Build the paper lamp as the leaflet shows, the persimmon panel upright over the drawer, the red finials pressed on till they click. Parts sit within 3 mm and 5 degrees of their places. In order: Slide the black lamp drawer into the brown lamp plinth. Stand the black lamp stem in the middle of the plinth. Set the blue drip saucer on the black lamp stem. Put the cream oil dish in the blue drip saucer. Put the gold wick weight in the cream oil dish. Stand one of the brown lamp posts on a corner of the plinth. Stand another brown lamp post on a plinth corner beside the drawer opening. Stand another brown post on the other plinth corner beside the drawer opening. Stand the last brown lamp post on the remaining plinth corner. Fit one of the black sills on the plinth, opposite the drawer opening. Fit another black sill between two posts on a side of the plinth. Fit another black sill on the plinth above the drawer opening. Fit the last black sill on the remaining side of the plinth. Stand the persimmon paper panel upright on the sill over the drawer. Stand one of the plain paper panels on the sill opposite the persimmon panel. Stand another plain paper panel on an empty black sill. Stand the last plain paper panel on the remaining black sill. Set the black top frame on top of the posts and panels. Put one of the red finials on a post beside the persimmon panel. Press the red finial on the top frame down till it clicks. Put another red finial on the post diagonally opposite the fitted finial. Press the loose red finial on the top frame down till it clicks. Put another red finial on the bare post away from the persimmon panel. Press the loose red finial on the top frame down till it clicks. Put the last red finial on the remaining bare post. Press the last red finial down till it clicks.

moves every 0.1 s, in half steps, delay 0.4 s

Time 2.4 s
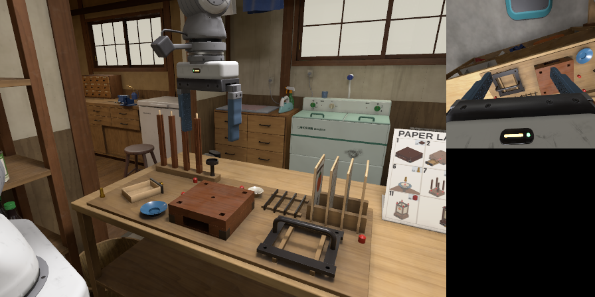C518 R494530374500600499425500566110e423432329

hold
R500494500
R500480500e500482500
R500464500e500464500
R500452500e498456499
R500452500e496458498
R500456500e498458499
R500468500e504458502
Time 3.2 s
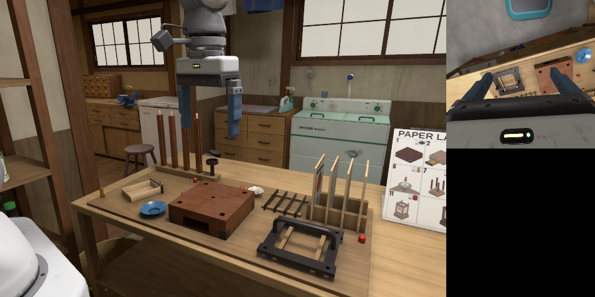C518 R494527374500600499425500566110e423431329

R500484500e506472502
hold
hold
hold
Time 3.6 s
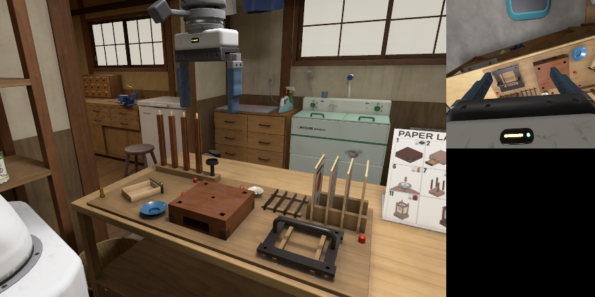C518 R494517374500600500425500566110e423422329

hold
R500500500 B501500501
B506500511
B514500529
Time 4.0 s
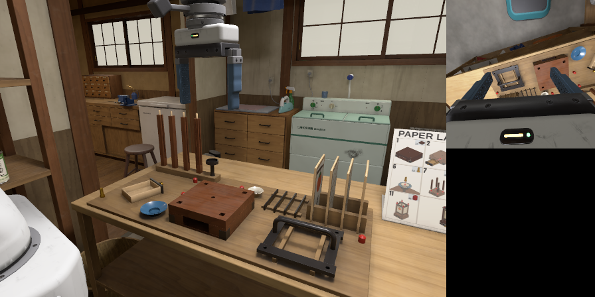C518 R494516374500600499425500566110e424418329

B523501549
R500500504 B528501564
B527501569
R498500499 B521501563
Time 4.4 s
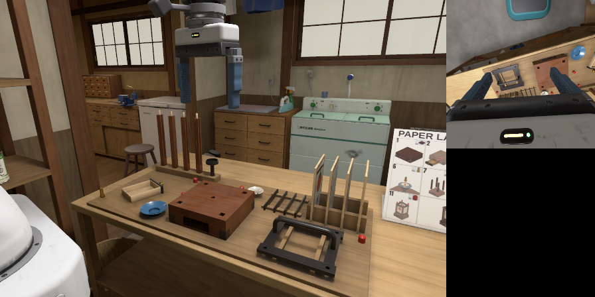C518 R495516376500600500424500565110e424418330

B513503545
hold
R502498496
R502498494
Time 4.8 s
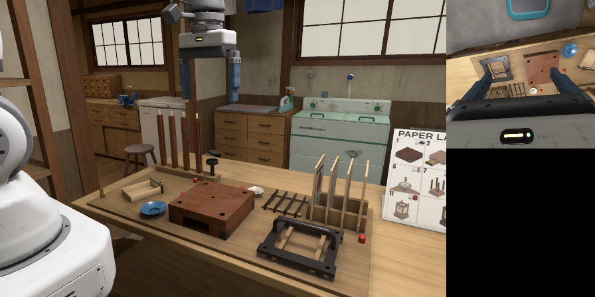C518 R493516395500600499417500555110e428418339

hold
hold
hold
R480516520497482501500 B500500500
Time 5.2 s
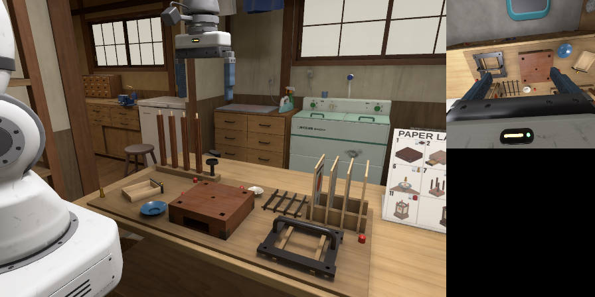C518 R491516400500600499414500551110e430418343

R459534543497462501500
R441550566495444502500
R430558574493434501500
R425562581493428501500
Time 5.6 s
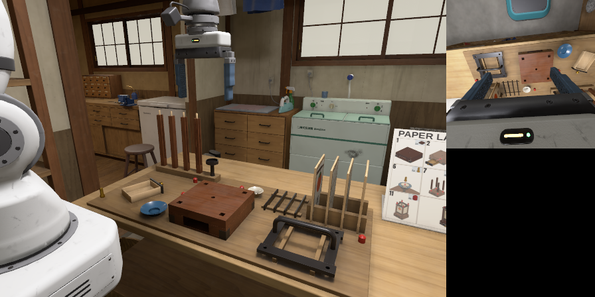C518 R491516400500600499413500550110e430418343

R426564584493428501500
R428564584494428499500
R429566583494428498500
R429566583494426498500
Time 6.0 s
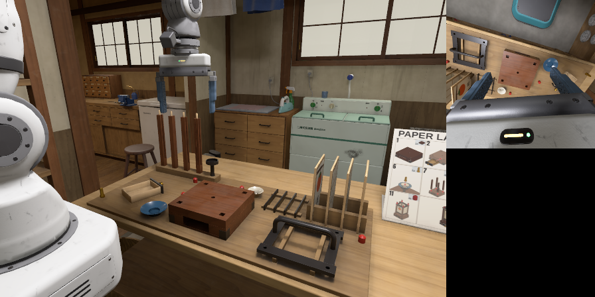C518 R478528414500600494400501509110e433419351

R430568585494426498500
R433570584495428496500
R435572583496428494500
R435576583498428495500
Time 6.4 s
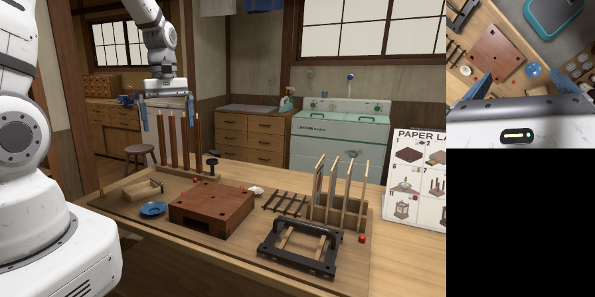C518 R463542432505599490410500457110e436424368

R438578582498428495500
R443580582499428493500
R444584583501426492500
R445588581501426492500
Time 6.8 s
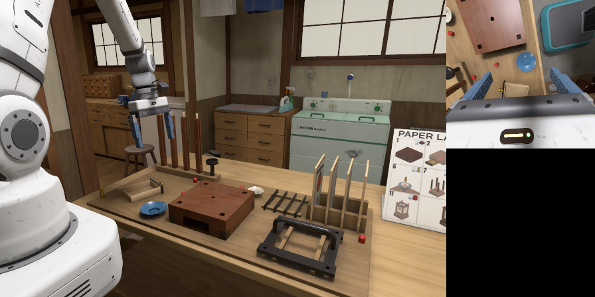C518 R449557450514598490445500417110e432432388

R450590579503428493500
R459596574503428493500
R471600566505430493500
R487588551504442495500
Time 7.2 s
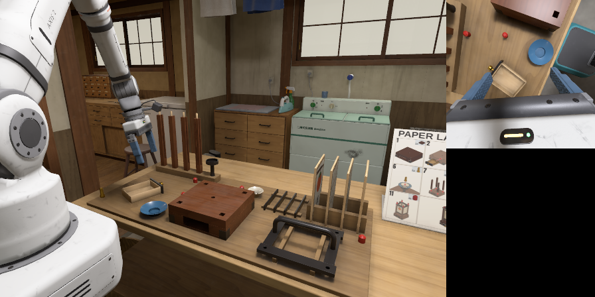C518 R437574467523597499495500400110e424445405

R497566531503458497500
R503536514503478499500
R502512505503492499500
hold
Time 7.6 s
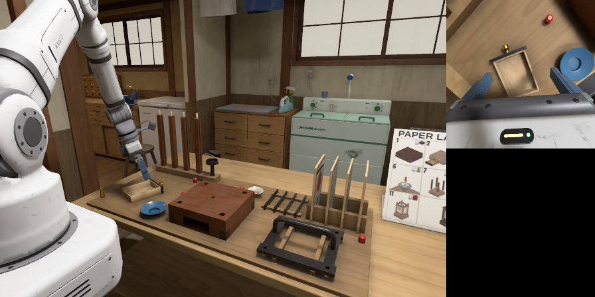C518 R429595482525596512545499411110e418461419

hold
hold
hold
R506524507500492500500
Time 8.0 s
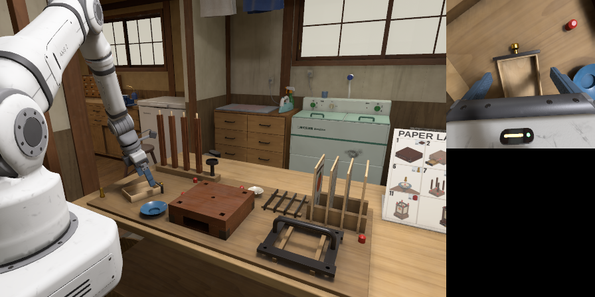C518 R429602485524596517557500418110e418468424

R513550516500484500500
R514560517500488500500
R511550514
R507530505
hold
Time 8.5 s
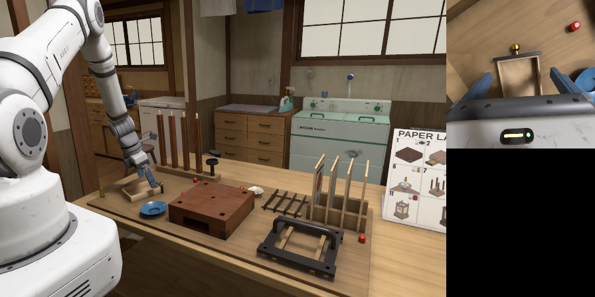C518 R430605486523596518561500420110e418469425

hold
hold
R500498500500500500460
R500498500500500500460
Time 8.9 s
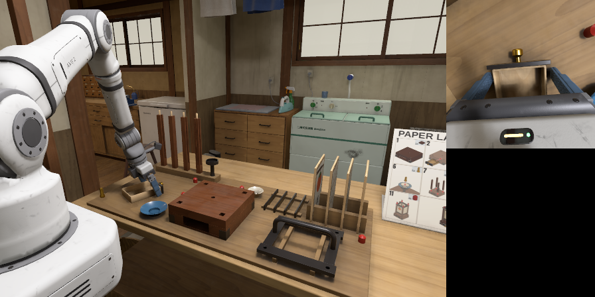C518 R432614488523596519563500423110e420478429

R500500500500500500460
R500500500500500500460
R500500500500500500460
R500498500500500500460
R500498500500500500490
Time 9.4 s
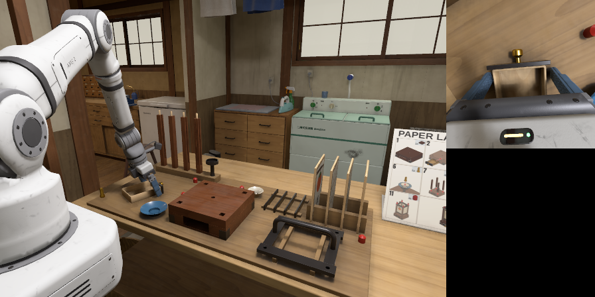C518 R432614488523596519563500423107e420478429

R500500500500500500490
R500500500500500500490
hold
hold
hold
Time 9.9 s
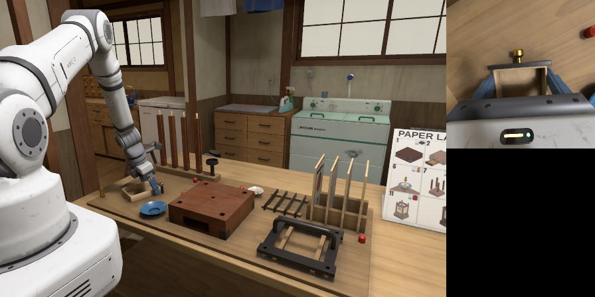C518 R432614488523596519563500423088e420478429

hold
R502470496500514500500
R507442494500532500500
R518428484499552502500
R529432473499566502500
R539438467500572500500
R546446459498572499500
R553456453498574499500
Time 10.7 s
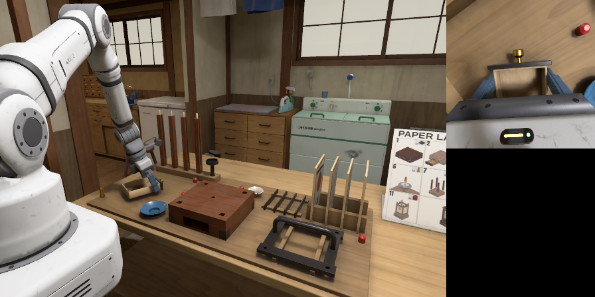C518 R433608488525596516554500416088e420474427

R556464450497574501500
R559472449500572500500
R560480448500572500500
R559486445500572500500
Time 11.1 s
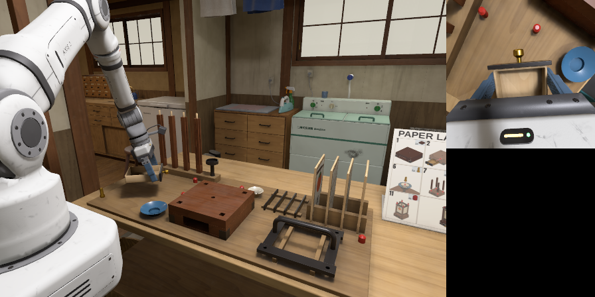C518 R440595481529596502507501400088e423465422

R559490445497572501500
R559494445497572501500
R558496447500572500500
R558500447500572500500
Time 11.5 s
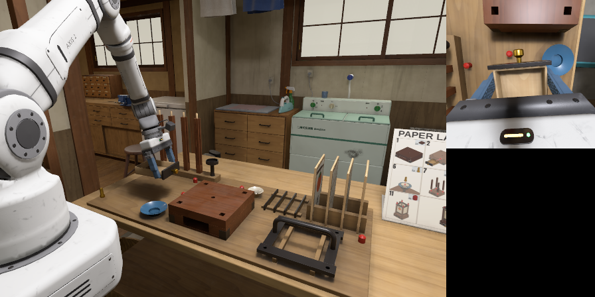C518 R453588470526596487454501411088e432460419

R558504447500572500500
R557508449500574500500
R557508449500572500500
R557508449499572502500
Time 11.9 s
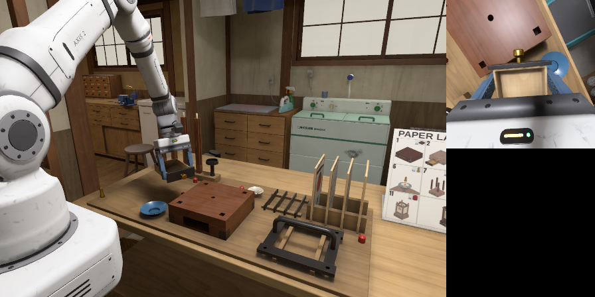C518 R465587458515596475415500448088e442459416

R556506450499570502500
R549506458500562500500
R539504465498550499500
R524502480498530499500
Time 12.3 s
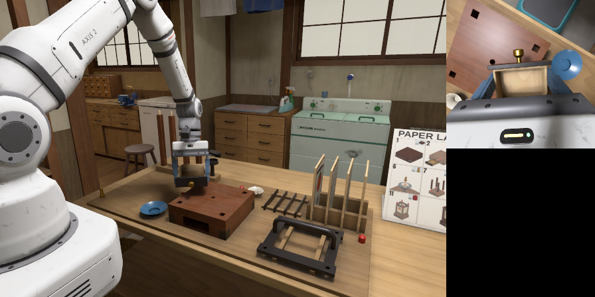C518 R477588447500596471400500500088e455459411

hold
R500500500
hold
hold
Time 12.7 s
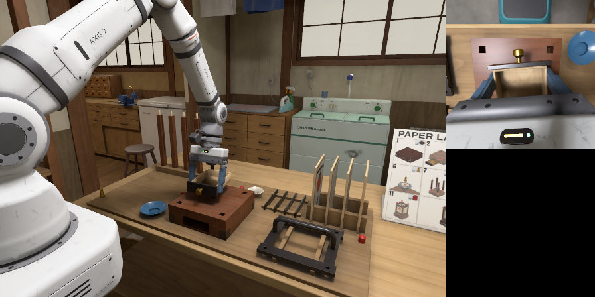C518 R488590437486596474411500545088e466459406

hold
hold
R483492475
R465486445497498501500
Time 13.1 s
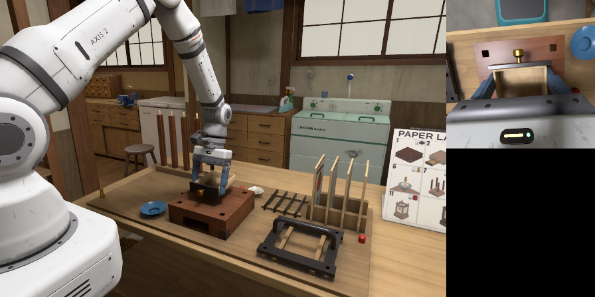C518 R489590437485595474413500549088e467459406

R447478420494496504500
R439476406491494507500
R434482395488494508500
R434492391486494507500
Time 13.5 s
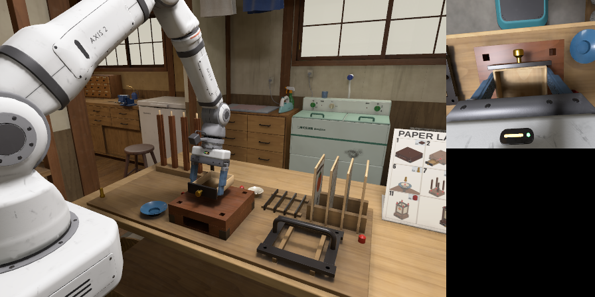C518 R487589433485595474413500549088e467458405

R441516391486492507500
R450542400487492505500
R471572422487494505500
R494588449489494506500
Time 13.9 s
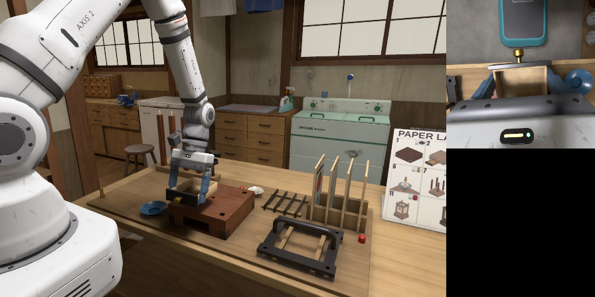C518 R473585413483593467411499545088e462449398

R514578482491494505500
R521554507494496504500
R519526517497498501500
R513508516
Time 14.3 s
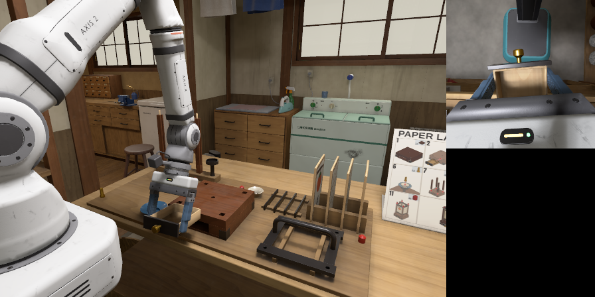C518 R465597394481588457409500541088e464452401

R509500515
R506498511
R507498503
R507498499
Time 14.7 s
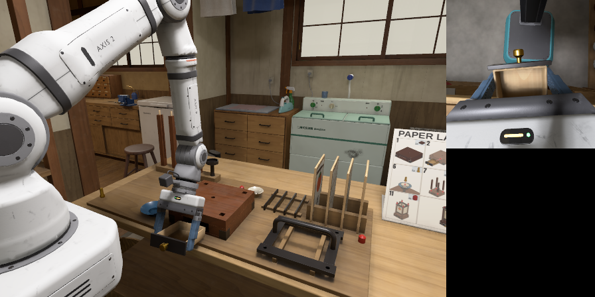C518 R468607395480586453408499538088e471465408

R501500503500508500500
R493500510500514500500
R493498512500518500500
R493498512500518500500
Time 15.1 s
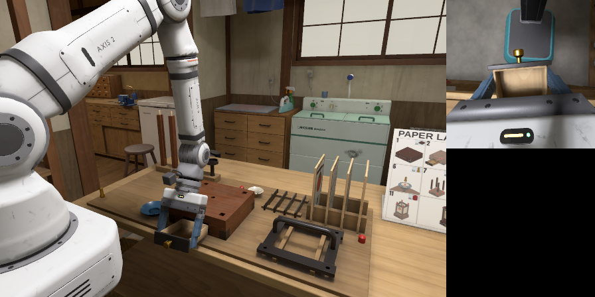C518 R470606396480586454408499538088e471465408

R495494507503512497500
R498492504506504496500
R500502500515502491500
R501516503523502488500
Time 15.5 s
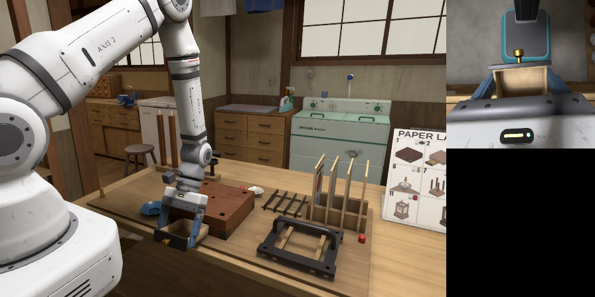C518 R469606398476586455411499545088e471465408

R501522503526502485500
R502522505526500485500
R505516509517500490500
R506506511
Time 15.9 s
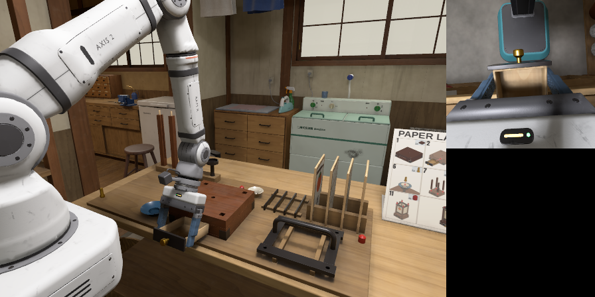C518 R468607399478590462413499549088e471463407

R503502508
hold
hold
R500498500
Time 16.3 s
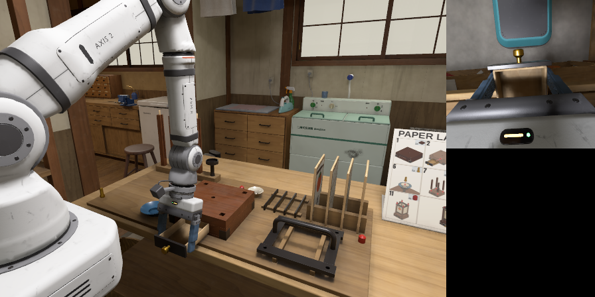C518 R469611400486596476413500549088e471463406

R501498503
R510500517
R518500534
R521500542
R521500537
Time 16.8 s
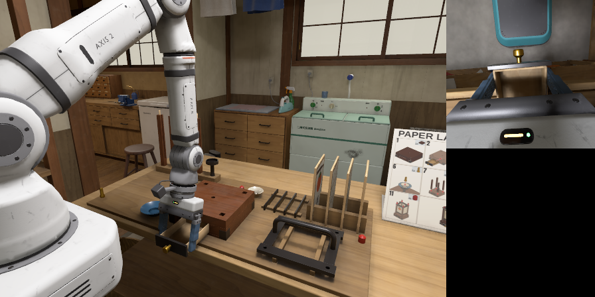C518 R469611401486596476413499549088e471463406

R514500523
hold
hold
hold
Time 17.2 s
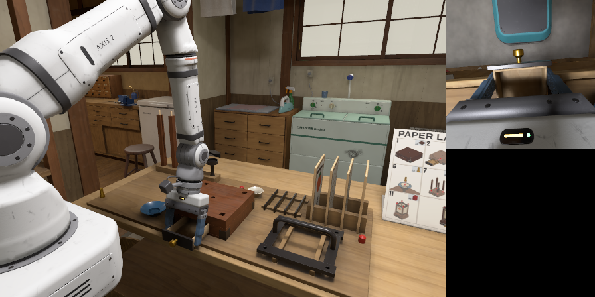C518 R473611408486596475413499549088e471464407

R500500500500500500522
hold
hold
hold
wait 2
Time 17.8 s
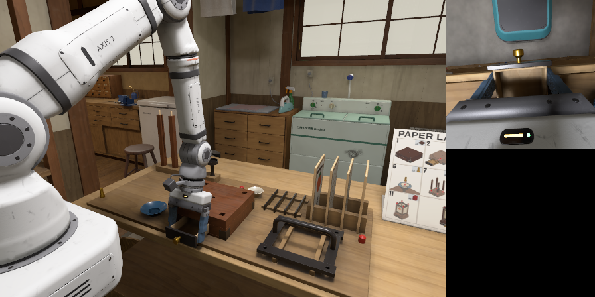C518 R474612410486596476413499549088e471465408

R493500486499500502500
R480500465
R473498451497500501500
R471498450497500503500
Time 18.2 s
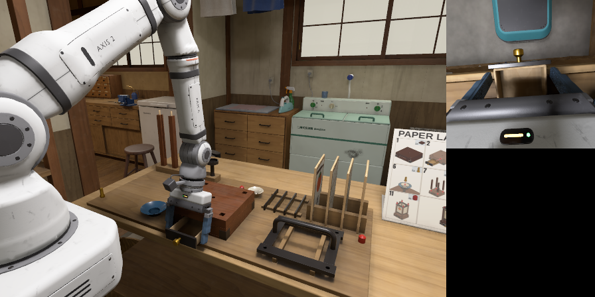C518 R474612410486596476413499549110e471465408

R479500463
R490500483
hold
hold
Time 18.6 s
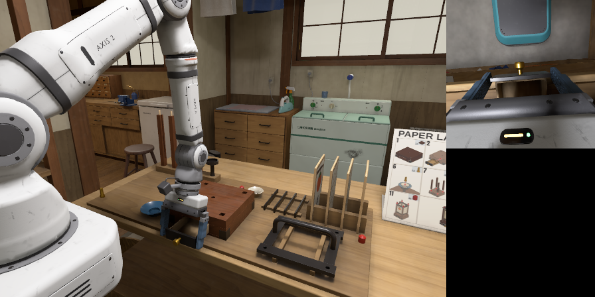C518 R471611404485596475413499549110e471464407

R500500500500500500462
hold
hold
hold
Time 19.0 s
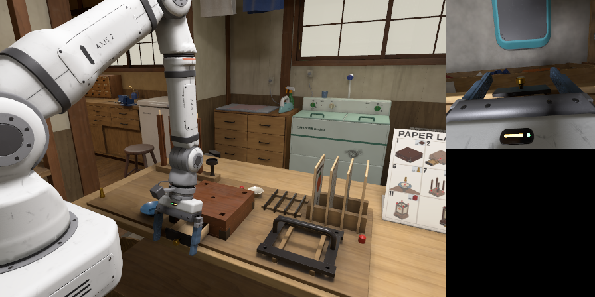C518 R468611399484595474413499549110e471463406

hold
hold
hold
hold
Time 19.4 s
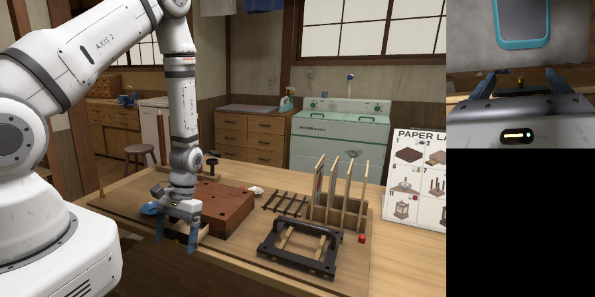C518 R468611399484595474413499549090e471463406

R508500512
R520500535503500497500
R530500552507500494500
R534502563511500494500
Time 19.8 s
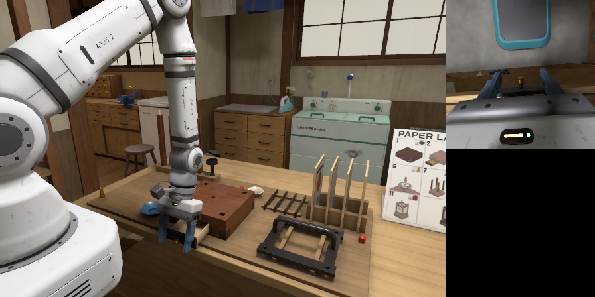C518 R468611399484595474413499549072e471463406

R532502557514500493500
R525500543514500493500
R517498531511500494500
R511500520
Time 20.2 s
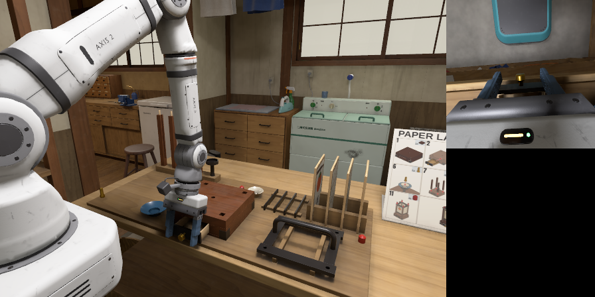C518 R472611407486596477413499549072e471464407

R506500511
hold
hold
R496480494500500500500
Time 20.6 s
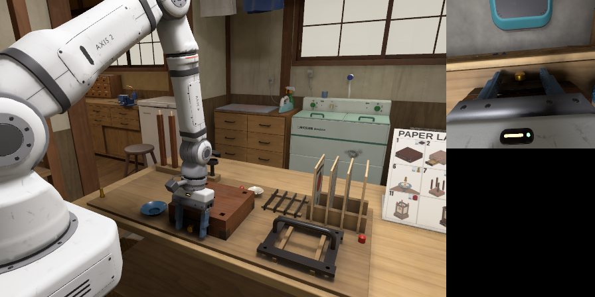C518 R477612416490598485413499549072e471464407

R492456488
R492422488503500499500
R499396497507500494500
R505382509512500492500
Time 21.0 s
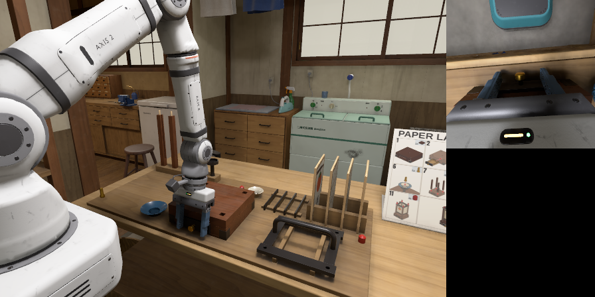C518 R477611416490598485413499549072e471464407

R509380515512500492500
R513384516511502494500
R512392518511502494500
R511412516509500495500
